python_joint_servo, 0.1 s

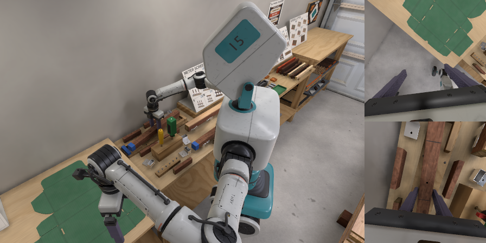R joints 78 30 -96 62 -94 76 -37, 574 -246 48, -1 -2 -100, -94 35 0, 48. L joints 4 110 13 105 114 -101 38, 346 455 358, 0 0 -100, 33 -94 0, 128. Torso joints 356. Base. Camera 63 718 1020, 25 -72 -64, -95 -32 -1
right.servo_j([1.370, 0.531, -1.668, 1.081, -1.642, 1.331, -0.646])
right.gripper.move(0.048)
left.servo_j([0.070, 1.917, 0.234, 1.827, 1.987, -1.761, 0.666])
left.gripper.move(0.128)
torso.move(0.356)
base.move(0.000, 0.000, 0.000)

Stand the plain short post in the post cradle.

right.servo_j([1.377, 0.543, -1.660, 1.091, -1.632, 1.336, -0.653])
